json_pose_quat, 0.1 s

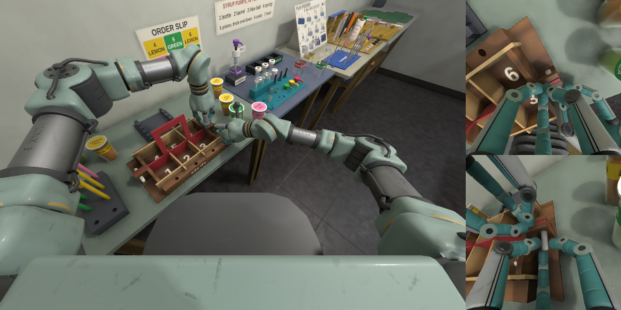R 563 66 39, 41 78 -47, 23 -59 -77, 16, tips 0 -13 144, 12 12 145, -16 9 147. L 576 110 69, 1 0 -100, 72 -70 1, 0, tips 0 6 147, 6 -4 147, -6 -4 147. Base. Head 0 54. Camera 96 0 512, 59 0 -81, 0 -100 0
{"right": {"position": [0.563, 0.066, 0.039], "rotation": [0.451, -0.859, -0.008, -0.243], "gripper": 0.016, "thumb": [0.000, -0.013, 0.144], "index": [0.012, 0.012, 0.145], "middle": [-0.016, 0.009, 0.147]}, "left": {"position": [0.576, 0.110, 0.069], "rotation": [0.003, 0.921, 0.390, 0.006], "gripper": 0.000, "thumb": [0.000, 0.006, 0.147], "index": [0.006, -0.004, 0.147], "middle": [-0.006, -0.004, 0.147]}, "base": [0.000, 0.000, 0.000], "head": [0.000, 0.942]}

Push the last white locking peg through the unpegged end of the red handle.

{"right": {"position": [0.552, 0.054, 0.037], "rotation": [0.452, -0.859, -0.007, -0.242], "gripper": 0.018, "thumb": [0.000, -0.014, 0.145], "index": [0.012, 0.011, 0.145], "middle": [-0.015, 0.009, 0.147]}, "left": {"position": [0.574, 0.110, 0.055], "rotation": [0.000, 0.921, 0.390, 0.001], "thumb": [0.000, -0.001, 0.144], "index": [-0.003, 0.002, 0.142], "middle": [0.002, 0.001, 0.143]}}
